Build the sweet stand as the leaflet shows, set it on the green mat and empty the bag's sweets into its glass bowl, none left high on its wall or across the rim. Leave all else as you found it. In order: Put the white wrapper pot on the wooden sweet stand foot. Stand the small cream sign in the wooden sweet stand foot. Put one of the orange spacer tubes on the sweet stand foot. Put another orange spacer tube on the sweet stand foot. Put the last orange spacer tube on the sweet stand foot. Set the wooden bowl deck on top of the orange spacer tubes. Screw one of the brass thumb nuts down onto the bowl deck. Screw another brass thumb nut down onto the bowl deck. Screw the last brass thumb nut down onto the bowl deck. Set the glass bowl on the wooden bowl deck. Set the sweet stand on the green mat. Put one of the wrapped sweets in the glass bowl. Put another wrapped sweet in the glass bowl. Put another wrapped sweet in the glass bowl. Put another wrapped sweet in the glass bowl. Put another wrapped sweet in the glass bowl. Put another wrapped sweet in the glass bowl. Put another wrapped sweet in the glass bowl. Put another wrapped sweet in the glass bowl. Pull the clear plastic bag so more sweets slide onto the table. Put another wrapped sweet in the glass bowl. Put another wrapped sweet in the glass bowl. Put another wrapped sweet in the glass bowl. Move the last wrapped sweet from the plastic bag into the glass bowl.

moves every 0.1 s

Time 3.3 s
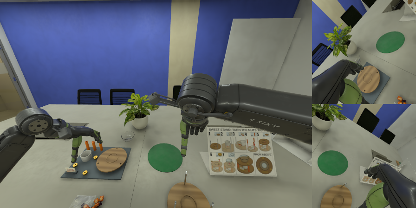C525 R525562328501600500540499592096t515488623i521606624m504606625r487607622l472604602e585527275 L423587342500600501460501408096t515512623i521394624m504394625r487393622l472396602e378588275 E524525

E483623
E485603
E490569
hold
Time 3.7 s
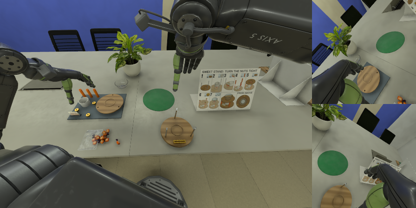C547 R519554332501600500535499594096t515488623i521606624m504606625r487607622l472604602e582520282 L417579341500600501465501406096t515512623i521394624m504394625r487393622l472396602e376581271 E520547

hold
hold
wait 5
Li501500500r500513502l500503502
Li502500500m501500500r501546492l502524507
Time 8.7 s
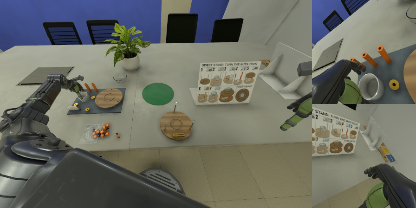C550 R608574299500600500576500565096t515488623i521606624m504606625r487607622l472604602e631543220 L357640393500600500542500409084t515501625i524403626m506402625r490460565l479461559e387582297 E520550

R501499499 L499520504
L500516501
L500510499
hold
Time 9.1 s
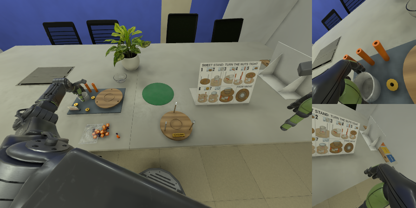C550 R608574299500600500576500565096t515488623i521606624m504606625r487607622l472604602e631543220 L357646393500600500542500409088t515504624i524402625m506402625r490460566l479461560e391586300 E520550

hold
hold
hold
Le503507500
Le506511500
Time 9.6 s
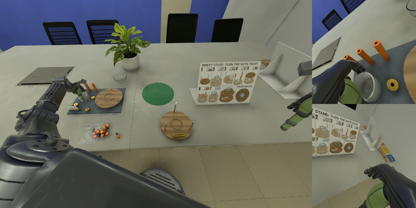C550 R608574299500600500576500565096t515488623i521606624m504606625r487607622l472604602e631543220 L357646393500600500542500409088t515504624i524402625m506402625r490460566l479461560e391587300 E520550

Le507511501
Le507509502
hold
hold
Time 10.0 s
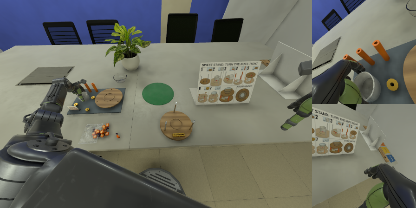C550 R608574299500600500576500565096t515488623i521606624m504606625r487607622l472604602e631543220 L357646393500600500542500409088t515504624i524402625m506402625r490460566l479461560e394590301 E520550

Lt500498500i500501500m500501500
Lt500494500i500505500m500505500
hold
Lt500495500i500504500m501505500
Lt500495500i500504500m501505500
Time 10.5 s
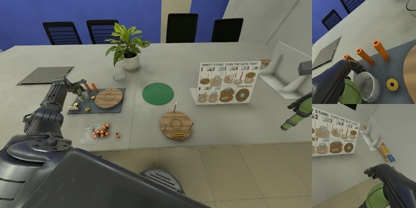C550 R608574299500600500576500565096t515488623i521606624m504606625r487607622l472604602e631543220 L357646394500600500542500409076t515498624i524407625m506407625r490460566l479461560e394590301 E520550

Lt500495500i500505500m500505500
Lt500495500m500505500
Lt500495500i500504500m500505500
Lt500495500i500505500m500505500
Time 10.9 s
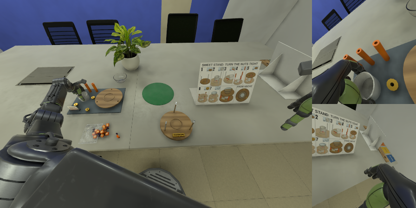C550 R608574299500600500576500565096t515488623i521606624m504606625r487607622l472604602e631543220 L357646394500600500542500409065t515493624i524413625m506413625r490460566l479461560e394590301 E520550

Lt500495500m500505500
Lt500501500i500505500m499500500
Lt500496500i500501500m500502500
Lt500488500i500504500m500505499r500500498l500500498
Lt501481499i499506500m500508499r500500497l500500497
Lt501481499i499507500m500508499
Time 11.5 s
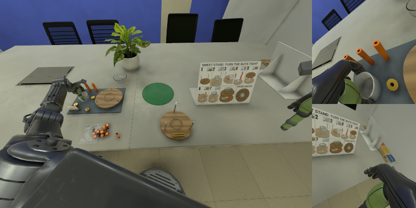C550 R608574299500600500576500565096t515488623i521606624m504606625r487607622l472604602e631543220 L357646394500600500542500409061t515491625i524415626m506414625r490460564l479461558e394590301 E520550

L500492499t501481498i499509499m500510498r500500497l501500497
L500482499r500500497
L503472498t500482498l501499498
L507465497500502500500m500509499r500500497l500500498
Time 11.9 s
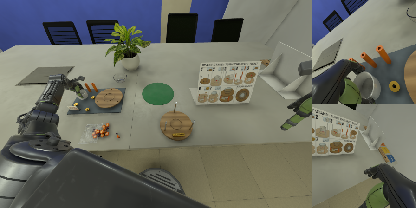C550 R608574299500600500576500565096t515488623i521606624m504606625r487607622l472604602e631543220 L358638393500600500542500409061t515491625i524416625m506415625r491460561l480460555e392589299 E520550

L517459493500505500500
L532455487500507500500i499508500r500500497l500500498
L546459482500507499500
L554464480500508499500
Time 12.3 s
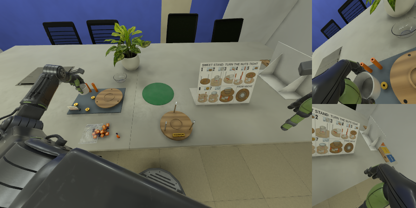C550 R608574299500600500576500565096t515488623i521606624m504606625r487607622l472604602e631543220 L373621388500600500533500406061t515490624i524415625m506414625r491460558l479460553e384585290 E520550

L559471479500509499500r499499499l500499499e493502484
L561475478500510499500
L563480477499510499500
L563483478499510499500r500499499l500499499
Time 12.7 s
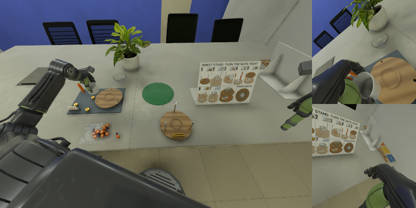C550 R608574299500600500576500565096t515488623i521606624m504606625r487607622l472604602e631543220 L399612379499600500519501402061t515490624i524415625m506414625r490460557l479459552e382586285 E520550

L564486478500510499500
L564488478500510499500
L565490478499511499500r500498499
L565491478499511499500
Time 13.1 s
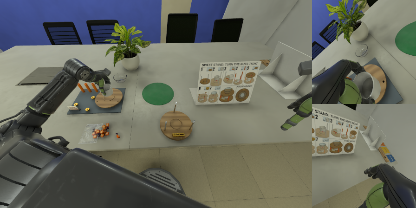C550 R608574299500600500576500565096t515488623i521606624m504606625r487607622l472604602e631543220 L426608370499600500503500400061t515490624i524415625m506414625r490458556l478459551e383587287 E520550

L565493478500511499500
L566494477500511499500
L566495477500511499500
L565497478500511499500
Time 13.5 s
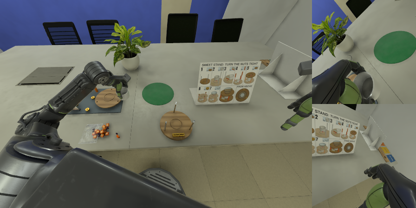C550 R608574299500600500576500565096t515488623i521606624m504606625r487607622l472604602e631543220 L454606360499600500488500401061t515490624i524415625m506414625r490457556l478459551e391590297 E520550

L565498477500512499500
L564499477500512499500
L565501477500511499500
L564502477500510500500
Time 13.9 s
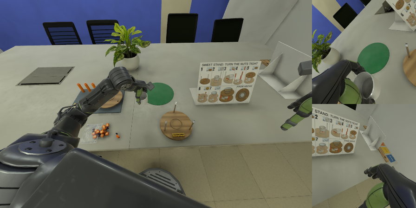C550 R608574299500600500576500565096t515488623i521606624m504606625r487607622l472604602e630543220 L482607351500600500472500404061t515490624i524415625m506414625r490457556l478459551e409599309 E520550

L564503476500510500500
L563505477500510499500
L562508477500510499500
L562511477500510499500
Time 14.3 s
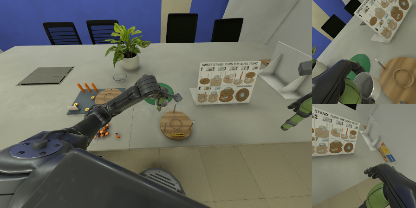C550 R608574299500600500576500565096t515488623i521606624m504606625r487607622l472604602e630543220 L509611341500600500458500409061t515490624i524415625m506414625r490457556l478459551e432604316 E520550

L560516477500509499500
L558521478500509499500
L545531482500508499500
L525541490500507499500
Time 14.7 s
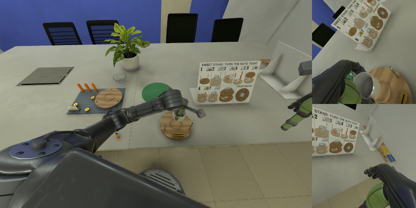C550 R608574299500600500576500565096t515488623i521606624m504606625r487607622l472604602e630543220 L530620334499600500448500415061t515490624i524415625m506414625r490457556l478459551e450609314 E520550

L509543495500505499500
L500535499500503499500
L497522500500502499500
hold
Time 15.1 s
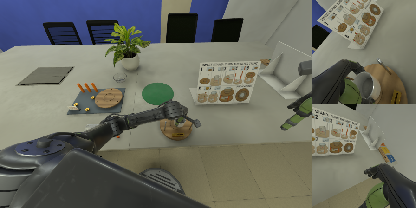C550 R608574299500600500576500565096t515488623i521606624m504606625r487607622l472604602e630543220 L533635333500600500443500418061t515490624i524415625m506414625r490457556l478459551e447614309 E520550

L498501500
hold
hold
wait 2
L498499500
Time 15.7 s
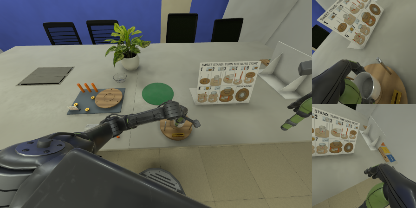C550 R608574299500600500576500565096t515488623i521606624m504606625r487607622l472604602e630543220 L533635333500600500443500418061t515490624i524415625m506414625r490457556l478459551e446614309 E520550

L497499500
L498499500
hold
hold
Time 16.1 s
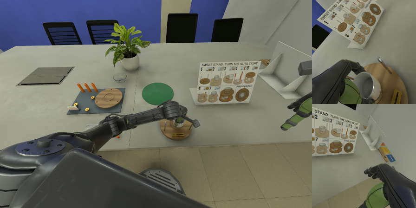C550 R608574299500600500576500565096t515488623i521606624m504606625r487607622l472604602e630543220 L532635333500600500443500418061t515490624i524415625m506414625r490457556l478459551e446614309 E520550

L496503507501500502500
L493506514502500503500
L494504511
hold
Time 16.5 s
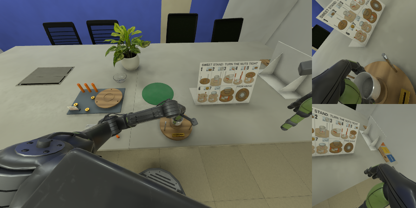C550 R608574299500600500576500565096t515488623i521606624m504606625r487607622l472604602e630543220 L530637337497600502443500418061t515490624i524415625m506414625r490457556l478459551e445613310 E520550

L498499499
hold
hold
L499499500
hold
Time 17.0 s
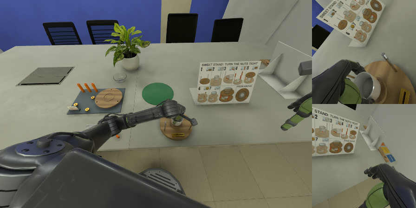C550 R608574299500600500576500565096t515488623i521606624m504606625r487607622l472604602e630543220 L530638337497600502443500418061t515490624i524415625m506414625r490457556l478459551e444613310 E520550

L500499500
hold
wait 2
L499500499
L499502499
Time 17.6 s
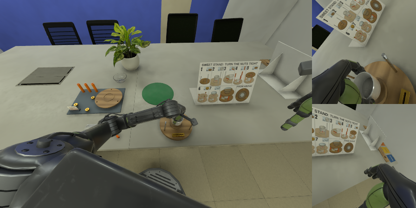C550 R608574299500600500576500565096t515488623i521606624m504606625r487607622l472604602e630543220 L530638337497600502443500418061t515490624i524415625m506414625r490457556l478459551e445613310 E520550

L498504499
L498504500
L498505500
L499505499
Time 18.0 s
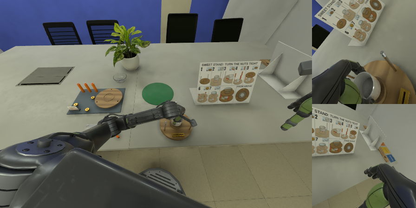C550 R608574299500600500576500565096t515488623i521606624m504606625r487607622l472604602e630543220 L530640337498600502443500418061t515490624i524415625m506414625r490457556l478459551e444614309 E520550

L499504499
L499504499
L498505499
L498505499e499498501
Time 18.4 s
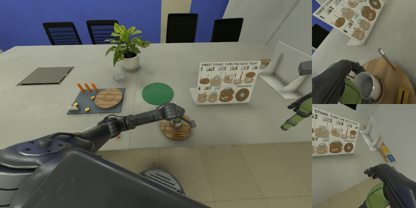C550 R608574299500600500576500565096t515488623i521606624m504606625r487607622l472604602e630543220 L530642337497600502443500418061t515490624i524415625m506414625r490457556l478459551e443615308 E520550

L499504500
L499502500500500500500
L499503499
L499503499
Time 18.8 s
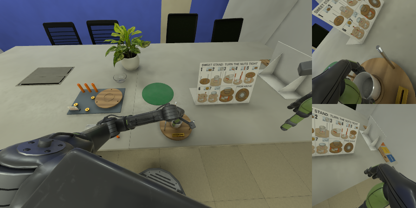C550 R608574299500600500576500565096t515488623i521606624m504606625r487607622l472604602e630543220 L530645337497600501443500418061t515490624i524415625m506414625r490457556l478459551e443614308 E520550

L499503500
L499504500
L499499499
hold
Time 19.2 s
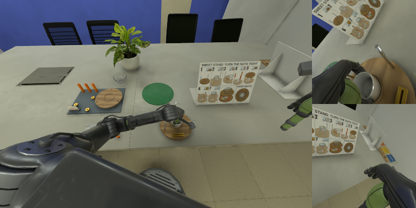C550 R608574299500600500576500565096t515488623i521606624m504606625r487607622l472604602e630543220 L530645337497600502443500418061t515491624i524415625m506414625r490457556l478459551e443615308 E520550

L499499500
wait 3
Lt501488499i499506500m500506499
Lt500497500i500501500m500502500
Lt500502500i500498500m500498500
Lt500503500i500496500m500496500
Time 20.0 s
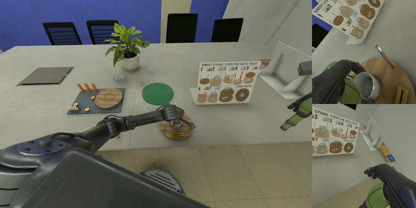C550 R608574299500600500576500565096t515488623i521606624m504606625r487607622l472604602e630543220 L530645337497600501443500418064t515493624i524414625m506413625r490457556l478459551e443615308 E520550

Lt500507500i500493500m500493500r500500501l500500501
Lt500512500i500489500m500489500r500500503l500500503
Lt500510500i500492500m500493500r500501503l500501503
Lt500505500r500502506l501502505
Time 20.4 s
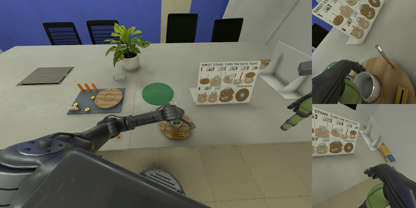C550 R608574299500600500576500565096t515488623i521606624m504606625r487607622l472604602e630543220 L530645337497600502443500418085t515504624i524404626m506403625r490458559l478459554e443615308 E520550

L499496499r500501504l500501503
L499487500t500499500r500500504l500500503
L499478500r500500502l500500502
L499474499r500500502
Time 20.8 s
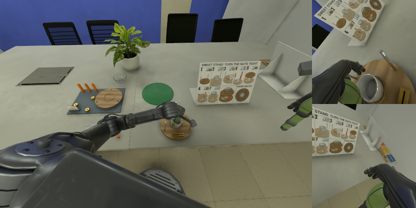C550 R608574299500600500576500565096t515488623i521606624m504606625r487607622l472604602e630543220 L530639337497600502443500418085t515503624i524403625m506403625r490459564l478460558e444614309 E520550

L499471499500499500500r500500502
L499461500500498500500r500500502l500500501
L495453501500497500500r500501501
L484452502500496500500r500501501
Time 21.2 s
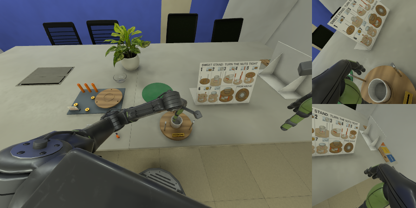C550 R608574299500600500576500565096t515488623i521606624m504606625r487607622l472604602e630543220 L529622337498600502446500416085t515503624i524403625m506403625r490459566l478460559e448609314 E520550

L469460505500495500500l501501501e489485513
L451477508500494500500e466491506
L437492510499494500500e447496496
L431500511499494500500
